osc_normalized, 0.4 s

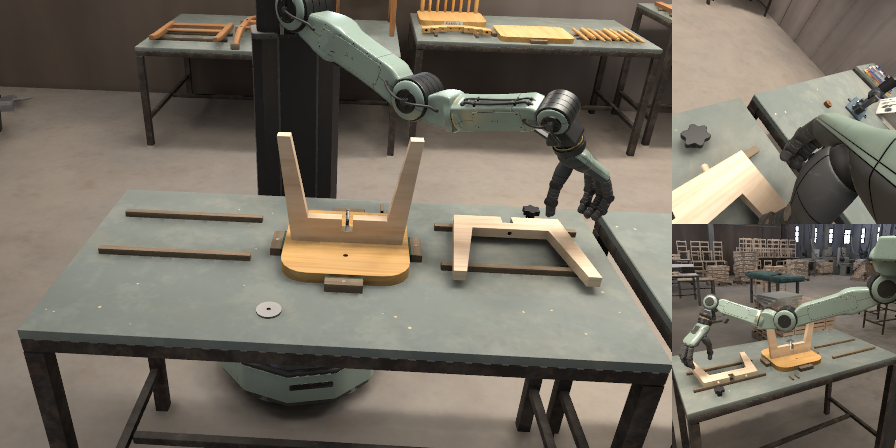R 609 538 108, 2 -11 -99, -17 98 -11, 73, tips 19 10 149, 27 102 150, 6 102 150, -16 103 146. Base. Camera 1761 -193 753, -86 15 -49, 16 99 2

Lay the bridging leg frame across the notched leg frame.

[0.010, -0.015, -0.222, -0.001, 0.001, -0.013, -0.27, 0.000, 0.000, 0.000, 0.000, 0.000, 0.000, 0.000, 0.000, 0.000, 0.000, 0.000, 0.000, 0.000, 0.000, 0.000]
